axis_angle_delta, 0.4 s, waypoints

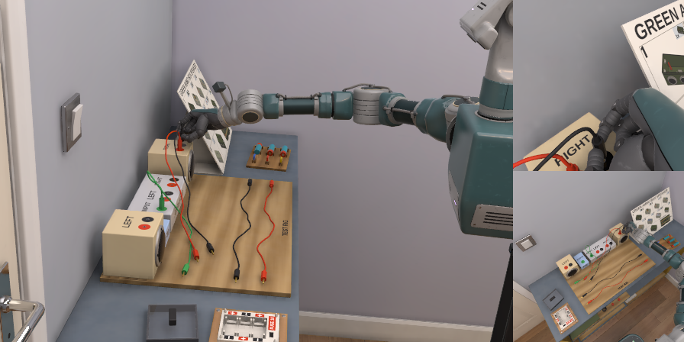R 775 -411 133, 62 39 -68, 59 -80 8, 1, tips 19 34 106, 19 56 108, 7 45 63, -10 43 55, -22 42 50. Base. Camera 379 1306 776, 9 -92 -38, -99 -13 6

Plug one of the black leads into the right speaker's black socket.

position: 0.0 -0.1 -0.5; rotation: -0.81 0.58 -0.09 0.1; gripper: 0.0; thumb: -0.1 0.9 -0.4; index: 0.1 -0.8 -0.5; middle: 0.0 0.0 0.1; ring: 0.0 0.0 0.0; little: 0.0 0.0 0.0
base: 0.0 0.0 0.0
